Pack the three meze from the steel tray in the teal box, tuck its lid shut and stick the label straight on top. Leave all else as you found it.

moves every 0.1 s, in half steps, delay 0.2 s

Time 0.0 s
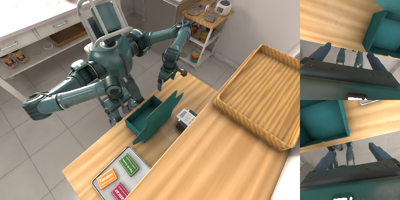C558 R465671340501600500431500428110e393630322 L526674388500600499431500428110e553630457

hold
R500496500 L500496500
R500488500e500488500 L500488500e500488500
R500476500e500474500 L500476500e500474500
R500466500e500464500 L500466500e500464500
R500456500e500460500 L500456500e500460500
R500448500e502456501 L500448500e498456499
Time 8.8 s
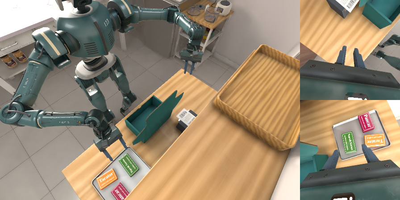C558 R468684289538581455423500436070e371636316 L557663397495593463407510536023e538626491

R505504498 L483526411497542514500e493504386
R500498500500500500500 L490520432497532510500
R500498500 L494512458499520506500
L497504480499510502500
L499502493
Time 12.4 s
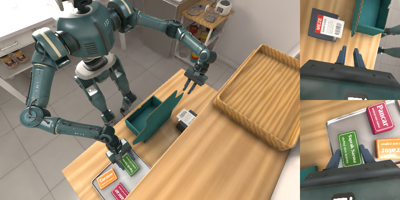C558 R477703282540581457426500432058e382645318 L554670372469590469428500570023e537629456

R470442570500498500500e461474496
R472448583500496500500e467476498
R481452588e480482498
R500456590500498500500
R521458590500496500500
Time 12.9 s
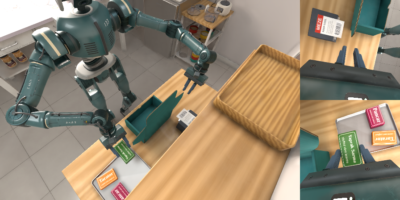C558 R471688296540581457427500431058e374639317 L554670372469590469428500570023e537629456

R546470585
R566482575500498500500
R580492570500498500500e600512505
R587498567501496498500e603506512
R585500561
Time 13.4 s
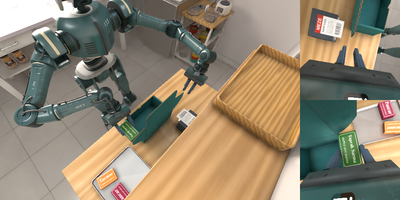C558 R478679319541581458429500430058e385640316 L554670372469590469428500570023e537629456

R579500555500496500500
R559500542
R539500529
R517498514
hold
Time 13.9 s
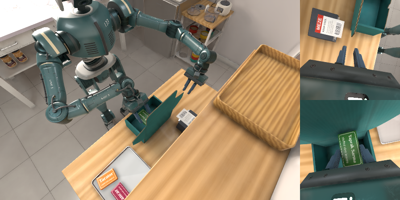C558 R499679335542581459431499428058e410642322 L554670372469590469428500570023e537629456

hold
hold
R501512498
R501528498499500497500
R501552498
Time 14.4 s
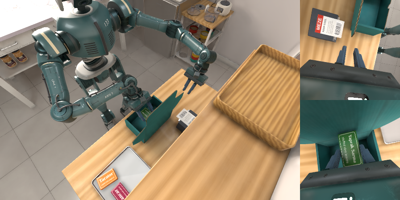C558 R501679337542581459431500428058e412642323 L554670372469590469428500570023e537629456

R499572497
R501582498500498500500e492530510
R500580500e494528510
R499568502e496528511
R499552502e497522510
